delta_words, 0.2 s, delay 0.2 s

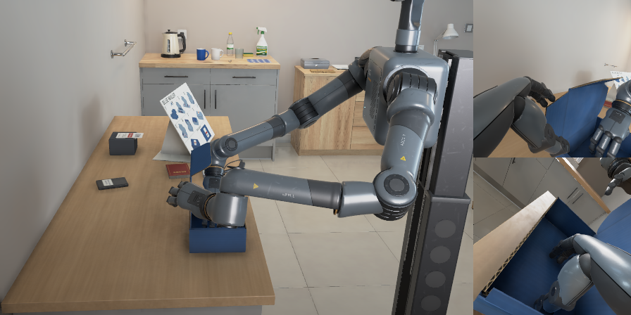R -47 700 1371, -6 100 -1, 1 -1 -100, 78, tips 17 -1 124, 28 93 125, 6 94 124, -17 94 121. L -93 532 1148, -2 60 80, 90 37 -25, 72, tips 17 -2 124, 28 -91 125, 6 -91 125, -17 -91 121. Base. Camera 1519, 1 34 94, 100 -3 0

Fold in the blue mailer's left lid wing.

R right 1 down 15 away 3 cw 1 close 1t504503500i500502500m500500500r500500500 L left 9 down 30 near 14 tipnear 1 tipright 22 open 1t500500500i501500500m500499500r500500499 B500500500
